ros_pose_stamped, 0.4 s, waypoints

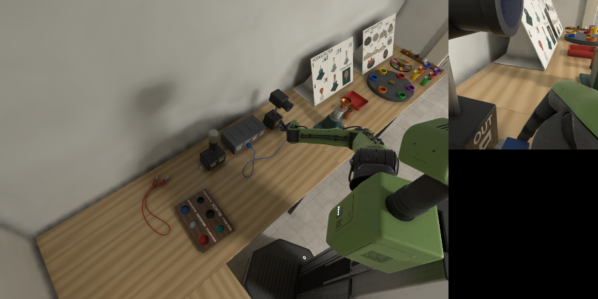R 325 -630 47, 43 -33 -84, -49 -87 9, 6, tips 15 32 125, 16 63 126, 6 45 63, -10 43 56. Base. Camera 399 367 1130, 14 -55 -82, -94 -34 6
pose: {position: {x: 0.3251, y: -0.6295, z: 0.0475}, orientation: {x: 0.931, y: -0.233, z: 0.257, w: 0.112}}
gripper: {position: 0.0063}
thumb: {thumb_x: 0.0148, thumb_y: 0.0323, thumb_z: 0.1246}
index: {index_x: 0.0156, index_y: 0.0627, index_z: 0.1265}
middle: {middle_x: 0.0064, middle_y: 0.0445, middle_z: 0.0629}
ring: {ring_x: -0.0099, ring_y: 0.0428, ring_z: 0.0561}
base: {forward: 0.0000, left: 0.0000, turn_left: 0.000}

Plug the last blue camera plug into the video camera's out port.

pose: {position: {x: 0.3350, y: -0.6349, z: 0.0475}, orientation: {x: 0.932, y: -0.229, z: 0.258, w: 0.110}}
gripper: {position: 0.0000}
thumb: {thumb_x: 0.0164, thumb_y: 0.0493, thumb_z: 0.1197}
index: {index_x: 0.0178, index_y: 0.0453, index_z: 0.1207}
middle: {middle_x: 0.0063, middle_y: 0.0446, middle_z: 0.0632}
ring: {ring_x: -0.0099, ring_y: 0.0423, ring_z: 0.0562}
